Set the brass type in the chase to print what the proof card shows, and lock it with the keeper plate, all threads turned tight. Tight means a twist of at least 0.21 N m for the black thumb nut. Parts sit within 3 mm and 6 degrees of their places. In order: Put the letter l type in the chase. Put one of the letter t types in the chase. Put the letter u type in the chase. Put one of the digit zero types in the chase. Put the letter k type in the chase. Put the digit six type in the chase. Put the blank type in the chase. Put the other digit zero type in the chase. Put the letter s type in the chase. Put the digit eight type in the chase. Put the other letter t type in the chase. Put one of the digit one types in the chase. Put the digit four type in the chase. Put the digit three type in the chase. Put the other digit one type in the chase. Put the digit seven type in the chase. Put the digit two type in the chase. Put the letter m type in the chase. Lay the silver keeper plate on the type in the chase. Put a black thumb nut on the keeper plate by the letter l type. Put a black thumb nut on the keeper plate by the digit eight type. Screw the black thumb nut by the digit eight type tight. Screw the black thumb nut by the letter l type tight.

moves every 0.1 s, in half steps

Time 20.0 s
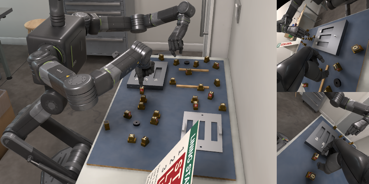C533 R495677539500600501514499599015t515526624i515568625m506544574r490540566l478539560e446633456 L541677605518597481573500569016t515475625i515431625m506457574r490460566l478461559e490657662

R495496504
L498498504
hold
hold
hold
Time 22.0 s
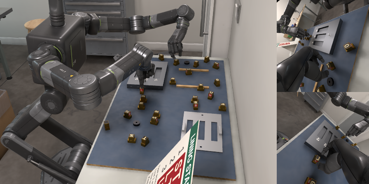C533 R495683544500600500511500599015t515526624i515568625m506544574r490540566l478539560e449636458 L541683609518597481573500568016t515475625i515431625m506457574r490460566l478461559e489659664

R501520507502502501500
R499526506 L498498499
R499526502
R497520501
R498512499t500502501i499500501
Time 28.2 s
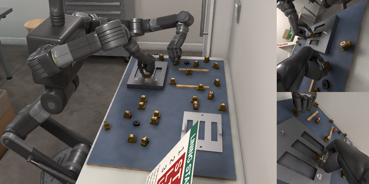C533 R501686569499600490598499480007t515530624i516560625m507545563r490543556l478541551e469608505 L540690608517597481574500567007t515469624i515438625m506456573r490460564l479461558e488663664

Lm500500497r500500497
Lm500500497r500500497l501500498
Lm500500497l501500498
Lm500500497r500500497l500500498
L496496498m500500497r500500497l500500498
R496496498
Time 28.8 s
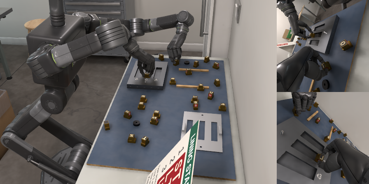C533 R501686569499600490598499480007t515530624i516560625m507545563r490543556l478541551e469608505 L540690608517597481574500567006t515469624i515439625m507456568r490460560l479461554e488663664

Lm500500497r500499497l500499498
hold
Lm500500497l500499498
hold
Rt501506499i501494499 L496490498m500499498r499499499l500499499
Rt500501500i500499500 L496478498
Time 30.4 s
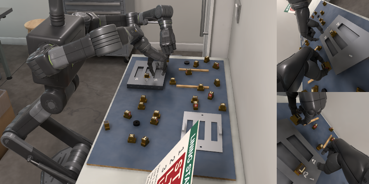C533 R517680559501599486600500508017t515525624i515569626m507543570r490541562l478540556e465608492 L527678597521598505506494600007t515469624i515439625m507455563r490457556l478459551e482658677

R609498429493444496500m500500502r500500502l500500502e489534444 L446496448505408507500
R607498433493446496500m500500502r500500502 L447496451502410508500
R607498433496446495500 L451496453501412507500
R601498436496450495500m499500502r500500502l501500502 L453496456501418507500
R595498438496452495500m499500502 L455496457501422507500
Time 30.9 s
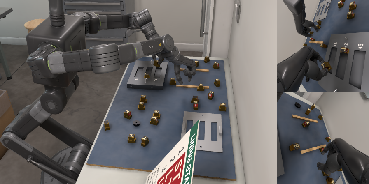C533 R546680541510598483585500553017t515524624i515569626m507543572r490541565l478540558e465620482 L513678585504598518433490574007t515469624i515439625m507455563r490457556l478459551e488655667

R587498445496456495500 L457496461499426506500e536486426
R583498447495458493500m500500501 L460498465499430506500e532462433
R576500452495460493500i500500499 L464498469499436506500e526444444
R559510464496468495500r500499500 L471496478497450505500e517448457
R538514475497478496500 L479496484498466504500e510464469
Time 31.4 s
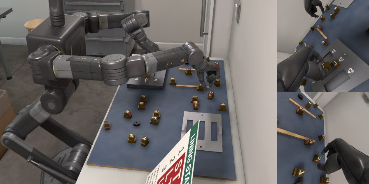C533 R567681528519597485560500580016t515524624i515569625m506543574r490541566l479540559e472634490 L503678576489598514404486524007t515469624i515439625m507455563r490457556l478459551e495645651

R517508489 L488498493499482502500
hold
hold
hold
hold
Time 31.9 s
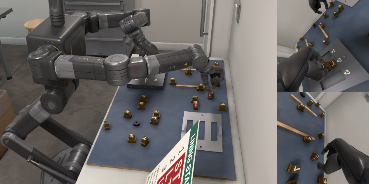C533 R570683526521597485557500582017t515524624i515569625m506543574r490540566l479540559e473636494 L502678575487598513403485517007t515469624i515439625m507455563r490457556l478459551e496643649

hold
L499498502
L499498502
R496496503
hold
R497498501
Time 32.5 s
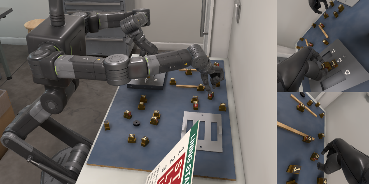C533 R570683527521597485557500582017t515524624i515569625m506543574r490540566l479540559e473636494 L502678575487598513403485517007t515469624i515439625m507455563r490457556l478459551e496644650

hold
R501500507501498498500 L501498503500502500500
R503504515501496498500 L501500507497504501500e496492520
R502510513500496500500 L501512507496504500500e494486524
R499514506 L500524504t500490497e495484518
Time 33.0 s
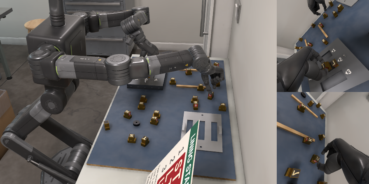C533 R571684529522597486555500584017t515524624i515569625m506543574r490540566l479540559e474637496 L503680576487599511403485519007t515469624i515439625m507455563r490457556l478459551e495642653

R497518501 L499526502e497488510
R496524498 L498518499e499490506
R496520498 L501510498e499494502
R496512500t500501500 L502504496500500496500
R497502501t500505500i500497500 L498502499498500483500
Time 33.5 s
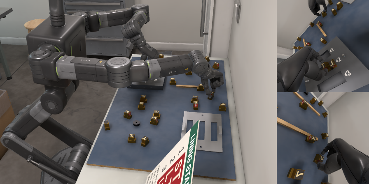C533 R570690529522597486555500584016t515525624i515569625m506543574r490540566l479540559e474640496 L503684576490599511403488519007t515469624i515439625m507455563r490457556l478459551e495640654

L491504500495500472500
R497498501t500504500i500497500 L491506500495500477500
Rt500499500i500496500 L492506498496500486500
L494504494498500495500
Ri500496500 L495502493
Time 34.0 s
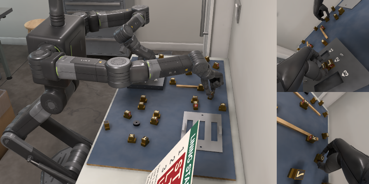C533 R571690529522597486555500584011t515527624i515564625m506543574r490540566l479540559e474640496 L502686575504600508402503520007t514469624i515439625m507455563r490457556l478459551e495641653

Ri500496500 L497500494
Ri500496500 L496498498
Ri500496500
Ri500498500
Rt501505499i501497499r500500499
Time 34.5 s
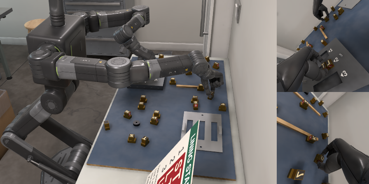C533 R571690529522597486555500584010t515527624i515560626m506543574r490540566l479540559e474640496 L502686575504600508402503520007t514469624i515439625m507455563r490457556l478459551e495641652

R496496498t501509498i501493497m500500497r500500497l500500498
R496486498t501512497i502490496
R497472501m500500497r500500497l501500497 Lt501492498i501507498
R497456501m500500497r500500497 Lt500497499i500503499
R496444500m500500497r500500497l501500498 Lt500501500i500499500
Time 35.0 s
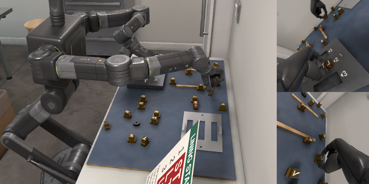C533 R571684529522597486555500584007t515529624i516559625m506544570r490540562l479540556e474638496 L502686575504600508402503520008t514470624i515438625m507455563r490457556l478459551e495641652

R481442497498506499500m500500497r500500497l500500498 L498496499i500499500
R463450493498512499500m500500497r500500497l500500498e477456446 L498494499t500502500i500498500
R441470491496520500500 L496480498t500502500i500498500
R425486491496526500500m500500497r500501497l500501498 L496464498t500502500i500498500
R413498496496532500500 L507456504t501503500i500496500m500500501r500501501l500500501
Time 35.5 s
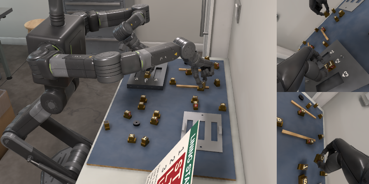C533 R560675527520596480565502576007t515529624i516559625m506544566r490540559l479540554e467627482 L502683574504600508402503520012t514472624i515436625m507455563r490457556l478459551e495639652

R402498504495538502500m500500497l500501498 L527450510500504500500i500496500m500502504r500502504l500500503
R393498517494542503500e461432475 L556452519496508503500m500502507r500501503l500501503
R393498529494542503500m500501498r499501499e472434496 L588460530494512503500t500501500m500502508r500502506l501502506
R396498541494542503500l500501499e485444515 L611472540493514505500i500499500m500500506r500501504l501501503
R399498552493542505500e498452533 L617486541493516505500m500500502r500500504l500500503e479508548
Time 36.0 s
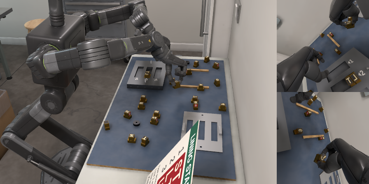C533 R530676532509595469590506544008t515529624i516559625m506545563r490541557l478542551e457611475 L522672581501600504404500529015t515475624i515431625m507457572r490459562l479460557e491637663

R399498561492544507500r500502499e510454553 L606496535492514502500m500499502r500500502l500500502e484510534
R402498572492544507500e520456572 L579498527495510502500r500500502
R405498583494542506500e527464592 L546500516497506501500r500500502
R405496596494542506500e530468612 L519498506498504499500m499500501r500500502l501500501
R407498604493542508500e529474627
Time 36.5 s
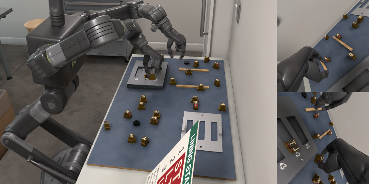C533 R505676553491593464599512506008t515529624i516559625m506545563r490543556l478542551e461600495 L538672586499600500407499536016t515475624i515431625m506457573r490459565l479460559e489638668

R413498610493542508500 Ll500501501
R427502601496536507500e529516614
R446510578497526505500e535548578
R468514546500516504500e530552546 L497498496
R485508519e515530522 Ll501500500
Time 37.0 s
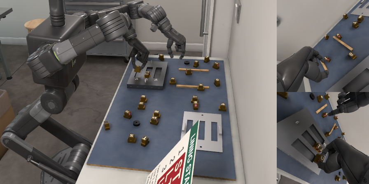C533 R491678573478591465597516481008t515529624i516559625m506545563r490543556l478542551e469605519 L538672586500600500407500536016t515475624i516431625m506457574r490459566l478461560e489638668

Re505510507
hold
hold
hold
hold
R497498496
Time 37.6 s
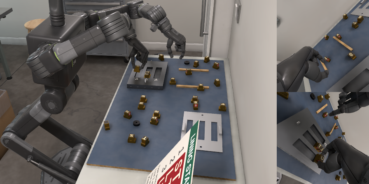C533 R490678574478591465597516482008t515529624i516559625m506545563r490543556l478542551e470606519 L538672586500600500407500536016t515475624i516431625m506457574r490459566l479461560e489638668

R497498496t502510498
hold
hold
R499498497e504508502
R500500496498502499500e509520496
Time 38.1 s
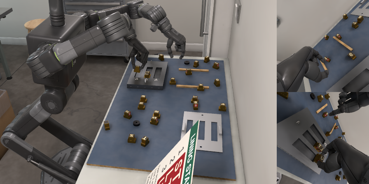C533 R490678573478591465597516482008t516529624i516559625m506545563r490543556l478542551e470606519 L538672586500600500407500536016t515475624i516431625m506457574r490459566l479461560e489638668

R500512496e515532494
R499524497e518544492
R497526496e515538494
R497520496501500498500e512534495
R501508498e509526496
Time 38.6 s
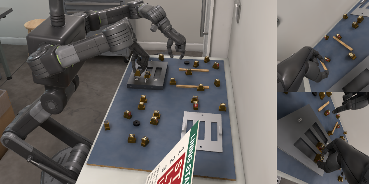C533 R491684573478591465597516481008t516529624i516559625m506545563r490543556l478542551e474616518 L538672586500600500407500536016t515475624i516431625m506457574r490459566l479461560e489638668

R501502498499500493500e505522498
R495502497496500482500e505518503
R490504497495500472500e507522508
R490506497497500476500e506522510
R493508496498500487500t501511497i501492498e506522501
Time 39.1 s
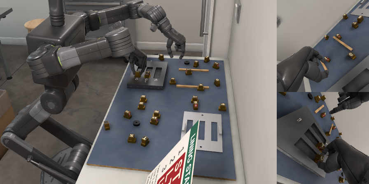C533 R490685573492592463598500481008t516529624i516559624m506545563r490543556l478542551e475621519 L537672586500600500407500536016t515475624i516431625m506457574r490459566l479461560e489638668

R495504493
R495502493
hold
hold
hold
Rt500505499i500495499
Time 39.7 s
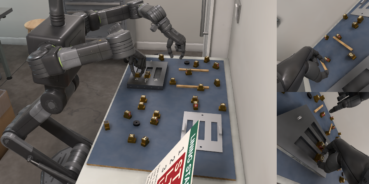C533 R490686572494592462598498481008t516529624i516560625m506545563r490543556l478542551e476623518 L538672586500600500407500536016t515475624i516431625m506457574r490459566l479461560e489638668

Rt500499500i500499500
R497496496i500501500
Rt500498500i500502500
Rt500498500i500502500
Rt500498500i500503500
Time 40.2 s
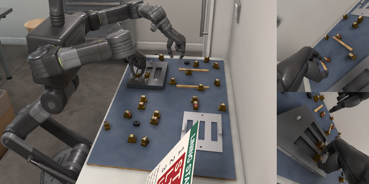C533 R490686571494592462598498481011t516527624i516562625m506545563r490543556l478542551e476623518 L538672586500600500407500536016t515475624i516431625m506457574r490459566l479461560e489638668

Rt500498500i500504500m500500501r500500501l500500501
Rt500499500i499505500m500499505r500500503l501498503
Rm500500506r500499503l500499503
Rm500500506r500498507l501498505
Rm500500503r500499504l500499503
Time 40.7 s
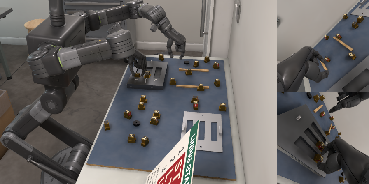C533 R490686571494592462598498481016t515525624i515568626m506544568r490542560l478540554e476623518 L538672586500600500407500536016t515475624i516431625m506457574r490459566l479461560e489638668

Rm500500502r500500504
R498486499m500500502r500500502l500500502
R498464499t500501500m500500502r500500502
R503448490503500499500t500499500i500501500m500500502r500500502 L504498493503504499500
R513446473505498498500m500500502r500500502l500500502e483452459 L518498483506512497500
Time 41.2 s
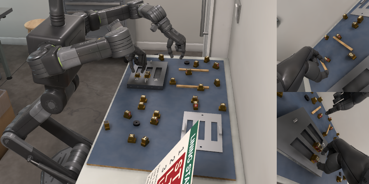C533 R490680571494592462598498481015t515525624i515568626m507544571r490541565l478540558e475620516 L538672585500600501407500537016t515475624i516431625m506457574r490459566l479461560e489638667

R531452444510494499500i500501500m500500502r500499501e467424427 L540498465513526493500
R549462415517492498500m500500502r500499501e457438390 L560498448519540490500
R559474396522490498500 L575498438522550485500
R567484384523490499500 L585496432523556478500
R568494382523490499500 L586498433522558476500
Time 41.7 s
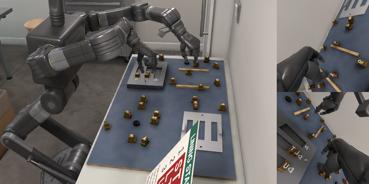C533 R504672549498597477599499488017t515524624i515569626m507544574r490540566l478540560e464611487 L555672573513598515427499568016t515475624i516431625m506457574r490459566l479461560e495637651

R569498385523488499500 L585498435519560474500
R568498387522488498500 L584508438515558472500
R565496389522490498500 L582526442514556471500
R555496407519492499500 L570542451509546475500
R538498434513494498500 L550548466504534480500
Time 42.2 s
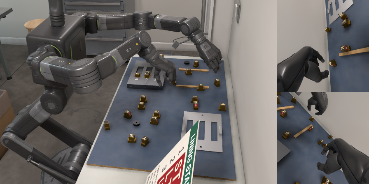C533 R521672521499600496600501497017t515524624i515569626m507544574r490540566l478540560e448623460 L578677556542589515468499595016t515475624i516431625m506457574r490459566l479461560e498641628

R522496464508496498500 L527538483502520488500
R508496489 L511518497
L501500503499502497500
L496498503
hold
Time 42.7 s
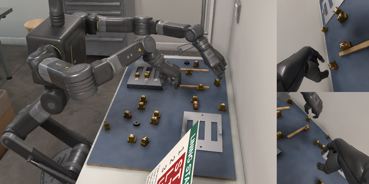C533 R524671516500600500600500499017t515524624i515569626m507544574r490540566l478540560e446625458 L582682554549587512477500597016t515475624i516431625m506457574r490459566l479461560e498645624

hold
hold
R497498505
hold
hold
hold
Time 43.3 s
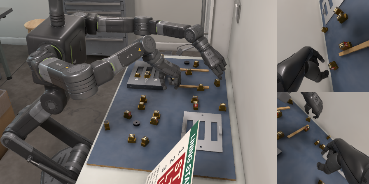C533 R524672517500600500600500499017t515524624i515569626m507544574r490540566l478540560e446625458 L582682554549587512477500597016t515475624i516431625m506457574r490459566l479461560e498645624

L496508503498502499500
L496520503
L495528504
L498526504e500508500
L498518504
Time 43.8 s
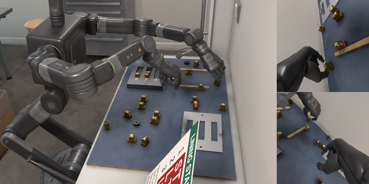C533 R524672517500600500600500499017t515524624i515569626m507544574r490540566l478540560e446625458 L582688554549586511478500598016t515475624i516431625m506457574r490459566l479461560e498648625

L499508502t500499500i499502500
L497504501t500497500i499504500
hold
Lt500497501i500505500
Lt500497501i501505500
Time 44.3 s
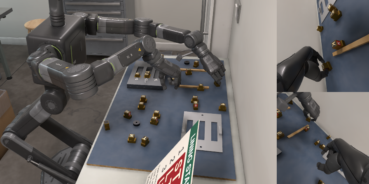C533 R524672517500600500600500499017t515524624i515569626m507544574r490540566l478540560e446625458 L582689554549586511478500597011t515472624i515434625m506457574r490459566l479461560e498648625

Lt500497500i501505500
Lt500500499i500505500
Lt500501500i500505500
Lt500496499i500502499
Lt501491499i501505498m500499499r500500499l500500499
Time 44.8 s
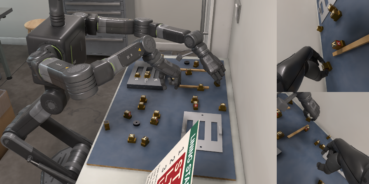C533 R524672516500600500600500499017t515524624i515569626m507544574r490540566l478540560e446625458 L582689554549586511478500598009t515472624i515440626m506457574r490459566l479461560e498648625

Lt501486497i501509497m500500497r500500497l500500497
Li502510497l501500497
Lt501487497i502511497m500500497r500500497
Li502511496m500500497r500500497l501499497
Lt501488497m500500497
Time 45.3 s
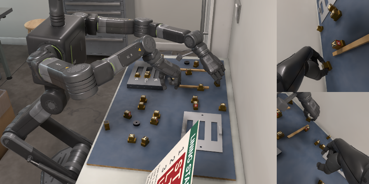C533 R524672517500600500600500499017t515524624i515569626m507544574r490540566l478540560e446625458 L582689554549586511478500597006t515469625i516439625m506456569r490459562l479461556e498648625

Lm500500497r500500497
Lm500500497r500500497l500500498
hold
Lm500500497r500499497l500500498
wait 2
L496496503m500499498r499499499l500499499
hold
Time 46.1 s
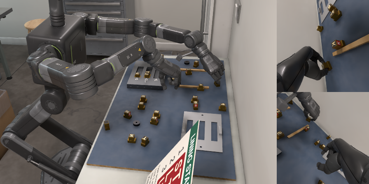C533 R524672517500600500600500499017t515524624i515569626m507544574r490540566l478540560e446625458 L582689554549586511478500598006t515469625i516439625m506456564r490459557l479460552e498648625

hold
Lr500499499l500499499
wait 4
L496484503
L496470503
L496454503
